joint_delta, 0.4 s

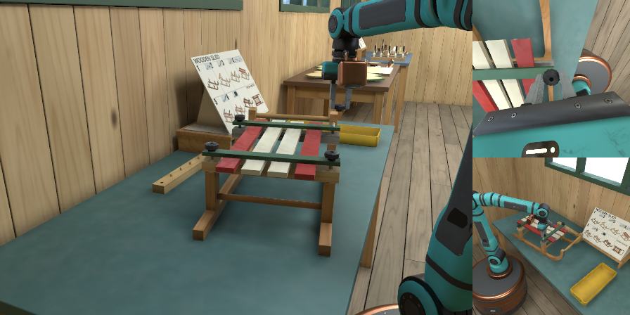R joints 57 -12 110 0 82 -161, 318 -396 239, 1 0 -100, -97 -23 -1, 30. Camera 275 813 482, 27 -91 -33, -96 -28 0

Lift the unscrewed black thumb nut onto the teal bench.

R537515482498504944470
